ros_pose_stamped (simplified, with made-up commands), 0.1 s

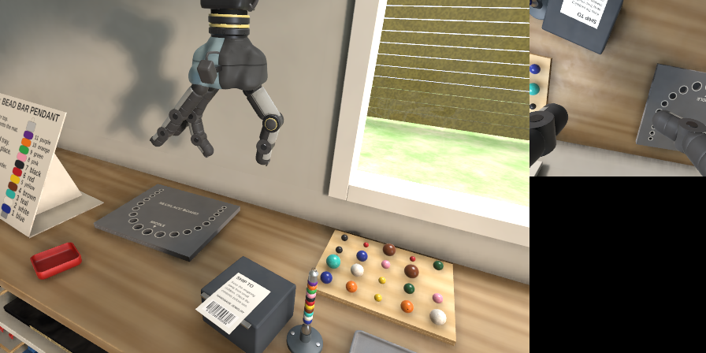R 704 4 276, -1 0 -100, -22 97 0, 77, tips 0 -58 176, 30 121 160, 0 42 178, -30 121 160. Camera 277 -290 480, 79 42 -44, 48 -88 3
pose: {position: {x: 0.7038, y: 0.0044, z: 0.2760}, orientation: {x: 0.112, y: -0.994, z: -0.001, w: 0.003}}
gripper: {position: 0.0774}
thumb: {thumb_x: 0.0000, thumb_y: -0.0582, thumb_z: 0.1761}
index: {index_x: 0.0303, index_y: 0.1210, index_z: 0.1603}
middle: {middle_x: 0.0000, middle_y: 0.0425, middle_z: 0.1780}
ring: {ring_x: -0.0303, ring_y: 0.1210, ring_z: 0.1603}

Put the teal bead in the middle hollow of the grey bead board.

pose: {position: {x: 0.7158, y: -0.0217, z: 0.2668}, orientation: {x: 0.138, y: -0.990, z: 0.002, w: -0.001}}
gripper: {position: 0.0662}
thumb: {thumb_x: 0.0000, thumb_y: -0.0492, thumb_z: 0.1761}
index: {index_x: 0.0303, index_y: 0.1244, index_z: 0.1570}
middle: {middle_x: 0.0000, middle_y: 0.0385, middle_z: 0.1780}
ring: {ring_x: -0.0303, ring_y: 0.1244, ring_z: 0.1570}
